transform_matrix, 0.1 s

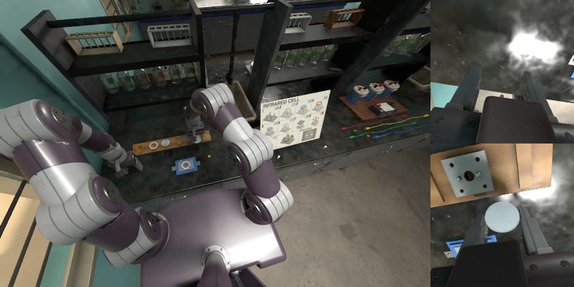R 499 -27 76, 2 0 -100, 0 -100 0, 49. L 373 307 114, -1 0 -100, -1 -100 0, 58. Base. Camera 11 -16 775, 52 -13 -84, -24 -97 0
right matrix: 1.000 -0.002 0.017 0.499 -0.002 -1.000 -0.001 -0.027 0.017 0.001 -1.000 0.076; gripper: 0.049
left matrix: 1.000 -0.006 -0.009 0.373 -0.006 -1.000 -0.003 0.307 -0.009 0.003 -1.000 0.114; gripper: 0.058
base: 0.000 0.000 0.000

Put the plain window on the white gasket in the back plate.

right matrix: 1.000 0.000 0.010 0.450 0.000 -1.000 0.003 0.011 0.010 -0.003 -1.000 0.073; gripper: 0.045
left matrix: 1.000 -0.006 -0.008 0.373 -0.006 -1.000 -0.004 0.307 -0.008 0.004 -1.000 0.114
